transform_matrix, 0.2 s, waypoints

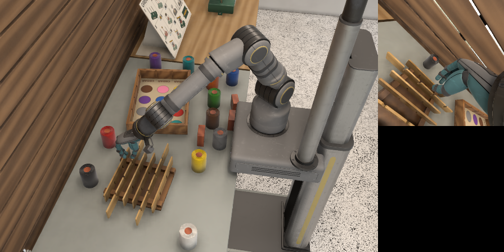R 493 266 946, 0 0 -100, 100 -8 0, 12, tips 13 27 104, 18 52 106, 3 52 105. Base. Camera 180 1015 1878, 11 -69 -71, -99 -16 0
matrix: 0.084 0.996 0.002 0.493 0.996 -0.084 0.001 0.266 0.001 0.002 -1.000 0.946; gripper: 0.012; thumb: 0.013 0.027 0.104; index: 0.018 0.052 0.106; middle: 0.003 0.052 0.105
base: 0.000 0.000 0.000

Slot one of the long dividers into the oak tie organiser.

index: 0.018 0.052 0.105
base: 0.004 0.002 -0.006
